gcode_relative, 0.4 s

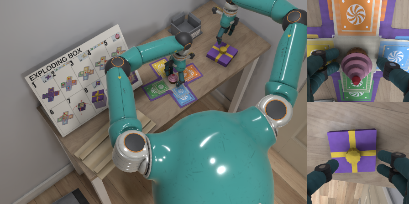R 600 -320 887, -1 -1 -100, 59 -80 0, 57, tips 0 -38 145, 12 37 146, -12 37 146. L 496 -49 807, -2 12 -99, -98 -21 0, 55, tips 0 37 146, 12 -36 147, -12 -36 147. Base. Camera -316 280 2021, 50 -14 -85, -28 -96 0

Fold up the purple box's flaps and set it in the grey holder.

T1 G91 G1 X0.0 Y0.0 Z0.0 A0.0 B0.0 C0.0 S57.8
T2 G91 G1 X0.0 Y-0.1 Z27.7 A0.0 B0.0 C0.0 S56.3
